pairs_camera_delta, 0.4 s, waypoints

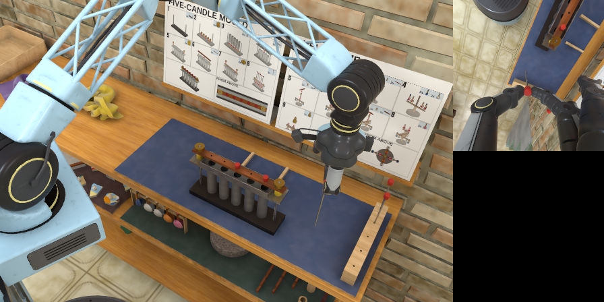R 237 70 1021, -1 68 74, 18 -72 67, 8, tips 0 -19 175, 30 102 173, 0 13 177, -30 95 177. Camera 1078, 1 -72 -70

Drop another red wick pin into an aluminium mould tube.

position x=-78 y=-64 z=+10 rotation rx=+0.0 ry=-0.2 rz=+0.7 grip=-8 thumb thumb_x=+0 thumb_y=+20 thumb_z=-9 index index_x=+0 index_y=-2 index_z=+1 middle middle_x=+0 middle_y=-31 middle_z=-17 ring ring_x=+0 ring_y=+0 ring_z=+0
